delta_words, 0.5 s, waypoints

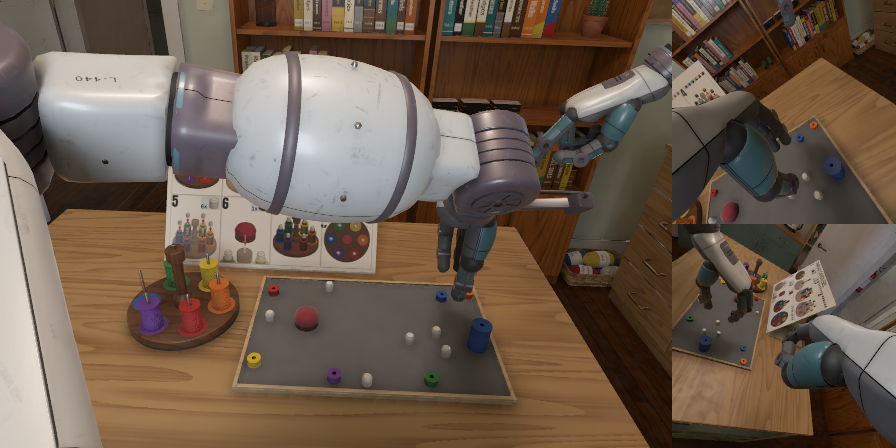R 400 279 664, 0 100 0, -95 0 30, 0, tips 44 96 117, 40 136 150, 8 50 80. L 188 391 530, 0 100 1, -6 1 -100, 46, tips 21 -25 153, 33 -91 155, 9 -91 155. Camera 530, 1 50 86, 100 -3 0

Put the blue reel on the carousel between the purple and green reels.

R right 0 tipaway 0t500500500i500500500m500499500 L right 53 down 53 near 13 ccw 2 close 1t500500500i500501500m500500500
